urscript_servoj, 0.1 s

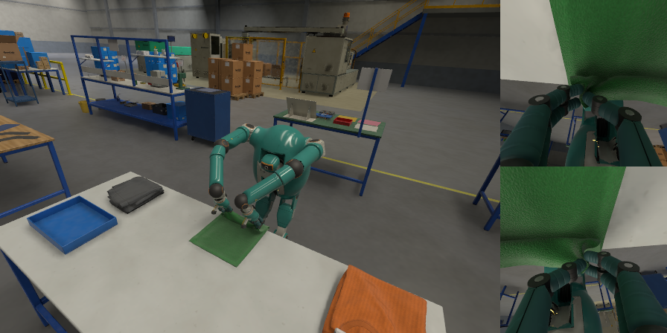R joints 105 22 -116 48 136 -92 122, 481 -98 68, -49 -12 -86, 7 -99 10, 0, tips 0 -4 141, 12 8 144, -12 8 145. L joints 104 24 -114 49 134 -91 123, 483 108 65, -49 11 -86, -6 -99 -10, 0, tips 0 7 142, 12 -8 145, -12 -11 145. Torso joints 469. Base. Camera 1377 558 909, -78 -44 -45, -52 86 5
servoj([1.8329, 0.3893, -2.0217, 0.8347, 2.3768, -1.5990, 2.1263]) # right
rq_move(255) # right
set_thumb([0.000, -0.004, 0.141]) # right
set_index([0.012, 0.008, 0.144]) # right
set_middle([-0.012, 0.008, 0.145]) # right
servoj([1.8144, 0.4194, -1.9869, 0.8519, 2.3354, -1.5954, 2.1406]) # left
rq_move(255) # left
set_thumb([0.000, 0.007, 0.142]) # left
set_index([0.012, -0.008, 0.145]) # left
set_middle([-0.012, -0.011, 0.145]) # left
set_torso([0.469])
set_base([0.000, 0.000, 0.0000])

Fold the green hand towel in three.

servoj([1.8372, 0.3963, -2.0219, 0.8495, 2.3766, -1.5942, 2.1326]) # right
set_thumb([0.000, 0.014, 0.130]) # right
set_index([0.012, -0.010, 0.135]) # right
set_middle([-0.012, -0.010, 0.135]) # right
servoj([1.8178, 0.4238, -1.9868, 0.8613, 2.3353, -1.5927, 2.1446]) # left
set_thumb([0.000, -0.014, 0.129]) # left
set_index([0.012, 0.011, 0.135]) # left
set_middle([-0.012, 0.010, 0.135]) # left
